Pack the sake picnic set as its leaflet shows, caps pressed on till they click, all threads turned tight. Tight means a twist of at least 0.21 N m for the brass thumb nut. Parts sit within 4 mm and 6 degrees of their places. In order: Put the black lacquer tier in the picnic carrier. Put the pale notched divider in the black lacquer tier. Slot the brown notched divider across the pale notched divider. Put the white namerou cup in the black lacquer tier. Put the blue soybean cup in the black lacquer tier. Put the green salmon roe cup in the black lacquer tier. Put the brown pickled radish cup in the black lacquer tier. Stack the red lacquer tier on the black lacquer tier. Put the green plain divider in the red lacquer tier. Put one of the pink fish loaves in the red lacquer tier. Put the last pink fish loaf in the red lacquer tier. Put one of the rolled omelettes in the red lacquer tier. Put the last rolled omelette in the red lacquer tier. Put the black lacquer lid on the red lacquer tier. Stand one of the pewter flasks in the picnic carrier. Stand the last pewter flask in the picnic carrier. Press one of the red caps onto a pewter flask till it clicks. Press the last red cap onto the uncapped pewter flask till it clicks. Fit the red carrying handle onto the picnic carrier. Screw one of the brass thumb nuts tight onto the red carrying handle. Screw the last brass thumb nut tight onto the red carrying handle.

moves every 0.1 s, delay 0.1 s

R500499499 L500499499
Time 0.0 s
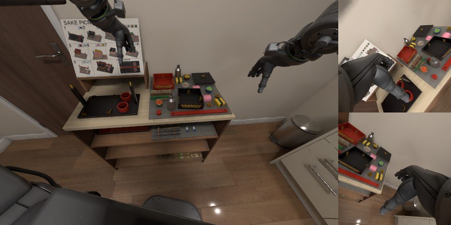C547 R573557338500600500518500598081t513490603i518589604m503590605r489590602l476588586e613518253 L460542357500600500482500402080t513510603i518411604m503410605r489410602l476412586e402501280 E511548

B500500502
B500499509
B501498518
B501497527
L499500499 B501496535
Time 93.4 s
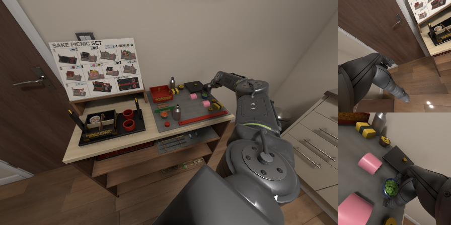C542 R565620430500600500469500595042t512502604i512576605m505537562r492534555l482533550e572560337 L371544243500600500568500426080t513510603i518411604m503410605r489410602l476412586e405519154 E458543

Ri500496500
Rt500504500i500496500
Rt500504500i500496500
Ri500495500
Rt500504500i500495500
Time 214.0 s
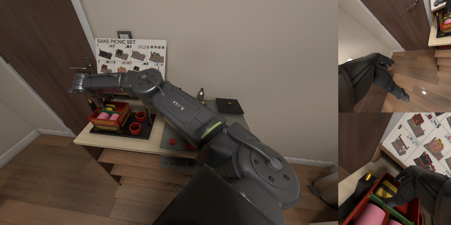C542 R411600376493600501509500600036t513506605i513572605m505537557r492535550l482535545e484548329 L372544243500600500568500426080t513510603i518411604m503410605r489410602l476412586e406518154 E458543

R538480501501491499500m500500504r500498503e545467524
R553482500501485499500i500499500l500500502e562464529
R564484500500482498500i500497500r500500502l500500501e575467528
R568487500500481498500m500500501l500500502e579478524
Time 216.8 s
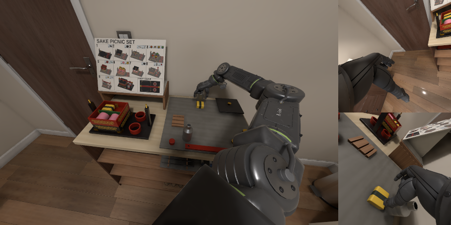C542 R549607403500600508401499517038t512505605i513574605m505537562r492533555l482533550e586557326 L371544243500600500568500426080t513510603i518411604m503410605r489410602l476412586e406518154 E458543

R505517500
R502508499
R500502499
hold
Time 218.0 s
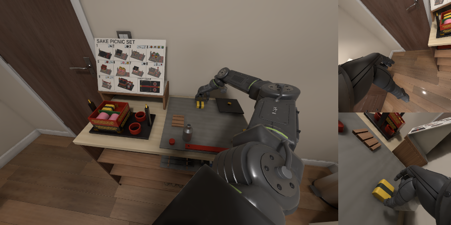C542 R550613404501600509401500516038t512505605i513574605m505537562r492533555l482533550e585557327 L371544243500600500568500426080t513510603i518411604m503410605r489410602l476412586e406518155 E458543

hold
hold
R500506499500499500500
R501513500
R501518501
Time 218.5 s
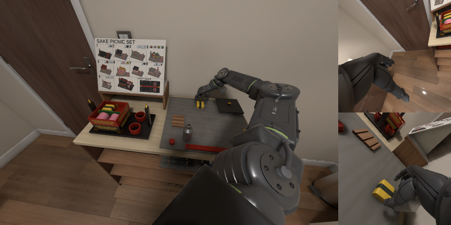C542 R550615404501600509401500515038t512505605i513574605m505537562r492533555l482533550e584557328 L371544243500600500568500426080t513510603i518411604m503410605r489410602l476412586e406518155 E458543

R501516501
R500511499
hold
hold
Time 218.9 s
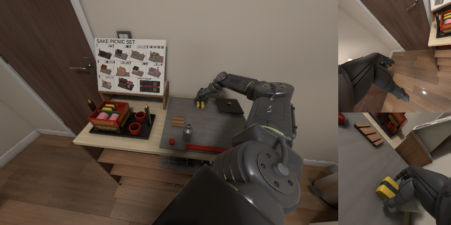C542 R550619404501600509401500515038t512505605i513574605m505537562r492533555l482533550e583557329 L371544243500600500568500426080t513510603i518411604m503410605r489410602l476412586e406518154 E458543

R500499499i499497500
Rt500503500i499495500
Ri500495500
Ri500495500
Rt500503500i500495500
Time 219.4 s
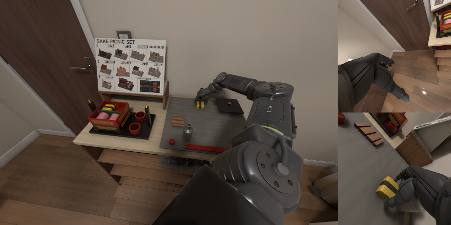C542 R550620404501600509401500515034t512507605i512570605m505537562r492533555l482533550e583557329 L371544243500600500568500426080t513510603i518411604m503410605r489410602l476412586e406518154 E458543

Rt500503500i500495500
Ri500499500
Ri501497500
Rt501507499i501492499m500500498r500501499l500500499
Rt501510499i501489498m500500497r500500497l501500498
R499497498
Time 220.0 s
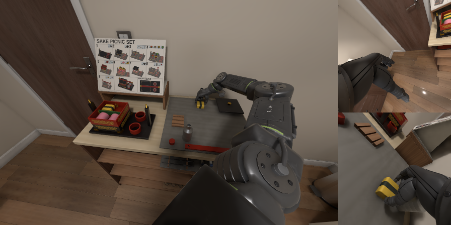C542 R550620404501600509401500515029t513509605i513565605m505537561r492534554l482533549e583557329 L371544243500600500568500426080t513510603i518411604m503410605r489410602l476412586e406518154 E458543

R495486494500502500500t500511499i501488498m500500497r500500498l501500498
R488474489500505500500t500512499i501489499r500500498l500500498
R478465481500511500500m500500497r500500498l500500498
R470461475500517500500r500500498l500500498
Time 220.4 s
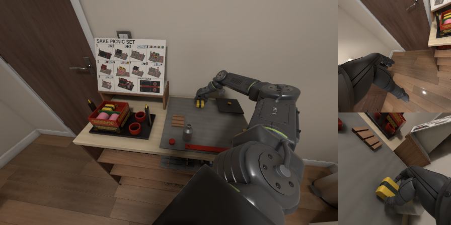C542 R548615402502600508402500519028t512510604i513564605m505537558r492533552l482533547e585557327 L371544243500600500568500426080t513510603i518411604m503410605r489410602l476412586e406518154 E458543

R462459472500521500500
R456459470500523500500t501511499m500500498r500500498l500500498
R451460471500523501500
R447463472500523501500
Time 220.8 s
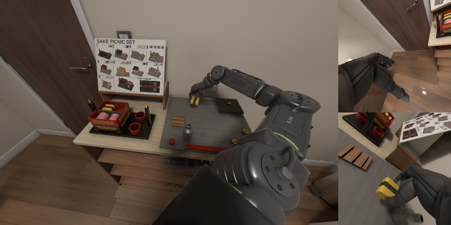C542 R535602393505600508409501541028t512510605i513564605m505537556r492533549l482533545e592560319 L371543243500600500568500426080t513510603i518411604m503410605r489410602l476412586e405518155 E458543

R445466474500522501500m500500498r499501499l500501499
R442470476500522501500
R439473479500522501500
R437477483500522501500
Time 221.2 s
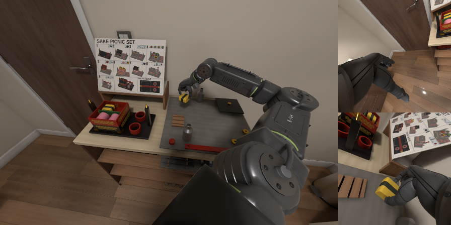C542 R517591385506600507423500564028t512510605i513564605m505537553r491534548l482534543e591558321 L371544243500600500568500426080t513510603i518411604m503410605r489410602l476412586e406518155 E458543

R435481486499522501500m500501499r500501499l500501499
R434485488500522501500
R433489490500522501500e443476536
R432493492500522501500e435472533
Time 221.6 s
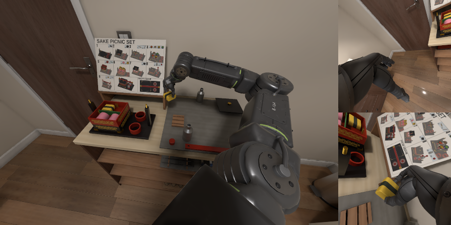C542 R495585381508600505442501581028t512510605i513564605m505538552r491535547l482535543e578552333 L371544243500600500568500426080t513510603i518411604m503410605r489410602l476412586e406518155 E458543

R431495494500521501500e428464527
R431498494500521500500e424458519
R432499495501521500500e419455510
R433501495501521500500e413456501
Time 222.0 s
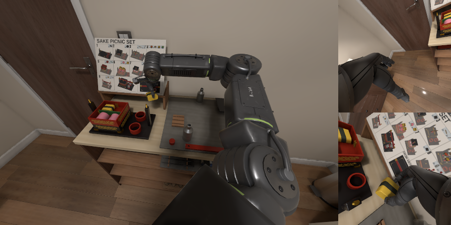C542 R471584378508600502463501593028t512510605i513564605m505538552r491535547l482535543e555541342 L371544243500600500568500426080t513510603i518411604m503410605r489410602l476412586e406518154 E458543

R433502495501521500500e409461492
R433504495501522500500e406468483
R435505494501523501500e407481477
R438507493501523501500e411495473
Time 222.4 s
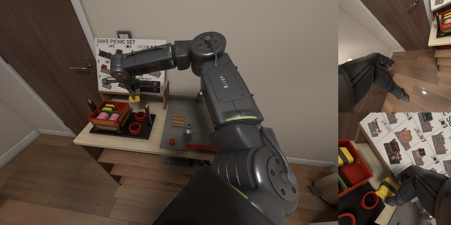C542 R449585377510600500488501599028t512510605i513564605m505538552r491535547l482535543e526527341 L371544243500600500568500426080t513510603i518411604m503410605r489410602l476412586e406518154 E458543

R445509492501519501500e422506472
R454511492501515501500
R469515494501509501500
R482518496
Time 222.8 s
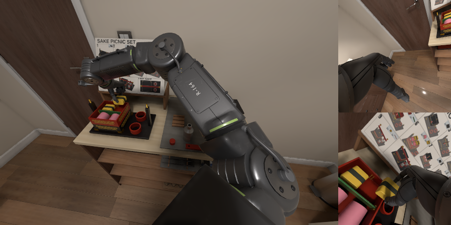C542 R430588374510600499510500600028t512510605i513564605m505538552r491535547l482535543e499527332 L372544243500600500568500426080t513510603i518411604m503410605r489410602l476412586e407518154 E458543

R494514499
R499508500
R501502500500500501500
hold
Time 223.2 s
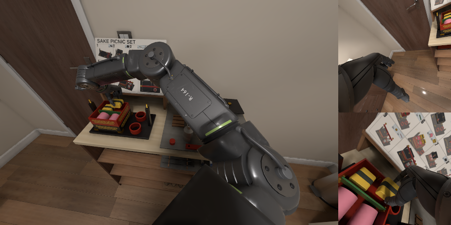C542 R427593374509600499512500599028t512510605i513564605m505538552r491535547l482535543e492531330 L372544243500600500568500426080t513510603i518411604m503410605r489410602l476412586e406518154 E458543

hold
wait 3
R502499500
R503499501
R504499501
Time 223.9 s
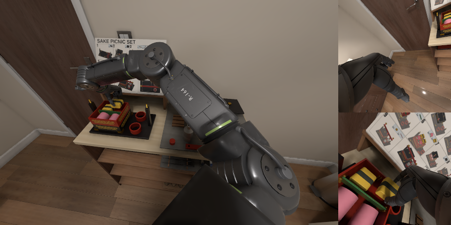C542 R427593374509600499512500599028t512510605i513564605m505538552r491535547l482535543e492531330 L372544242500600500568500426080t513510603i518411604m503410605r489410602l476412586e406518154 E458543

hold
hold
hold
R502507501501501499500
R502515502
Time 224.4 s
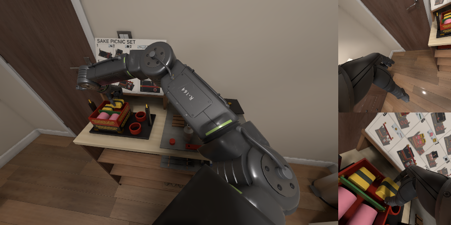C542 R427593374509600499512500599028t512510605i513564605m505538552r491535547l482535543e493531331 L372544242500600500568500426080t513510603i518411604m503410605r489410602l476412586e406518154 E458543

R502521502501502499500
R502520501501501500500
R502514500
hold
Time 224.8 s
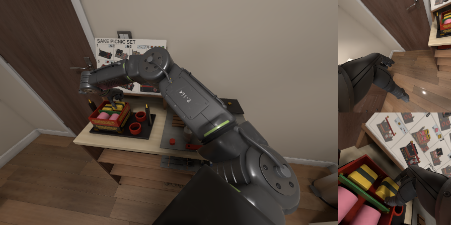C542 R428599375510600500514498599028t512510605i513564605m505538552r491535547l482535543e492535331 L372544243500600500568500426080t513510603i518411604m503410605r489410602l476412586e406518154 E458543

hold
hold
Rt501508500i500492499r500501500
Rt500503500i500497500
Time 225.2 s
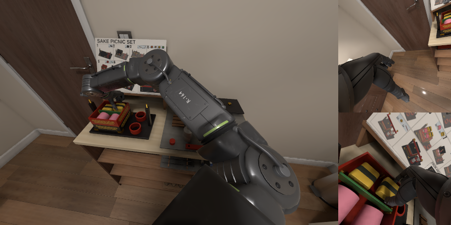C542 R428601375509600501514498599028t513510605i512564605m505538552r491535547l482535543e491535331 L372544242500600500568500426080t513510603i518411604m503410605r489410602l476412586e406518154 E458543

Rt500499500i500501500r500499500
Rt500499500i501501500r500499500
Rt500498500i501502500
Rt500500499i501500500
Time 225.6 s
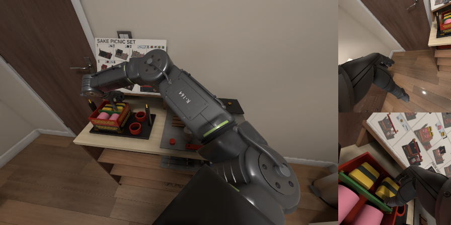C542 R428601375509600500514498599031t513508605i513566606m505538552r492535547l482535543e492535331 L372544242500600500568500426080t513510603i518411604m503410605r489410602l476412586e406518154 E458543

R501498500t500497500i500504500
R501494500t500496500i500508500m500499504r500500503l500499501
R501484500t500498500m500500505r500499503l500498504e498492496
R502472500t500501500i499507499m500500505r500499506l500499503
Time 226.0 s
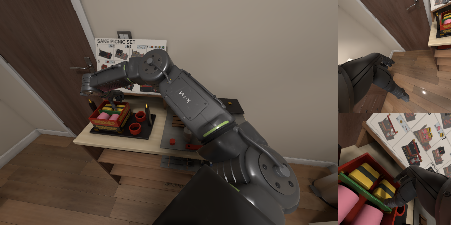C542 R427599375509600500514498599037t512504604i513571606m505537555r492534549l482534544e492535331 L372544243500600500568500426080t513510603i518411604m503410605r489410602l476412586e406518154 E458543

R502461500m500500505l501499505
R501454499i499500500m500500504
R501454500i500499500m500499504r500500502l501499503e499480491
R501458500e497479488
